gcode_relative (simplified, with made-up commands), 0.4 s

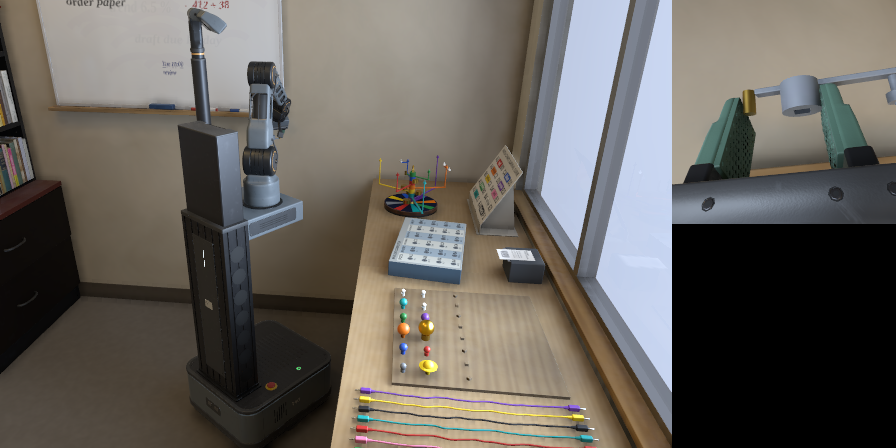R 414 323 281, 20 49 -85, -93 38 -1, 51. Base. Camera -1178 -1528 896, 67 62 -40, 68 -73 1

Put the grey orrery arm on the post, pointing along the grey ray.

G91 G1 X0.0 Y0.0 Z0.0 A0.0 B0.0 C0.0 S40.8
M100 (base) 58.4 -7.3 -15.0
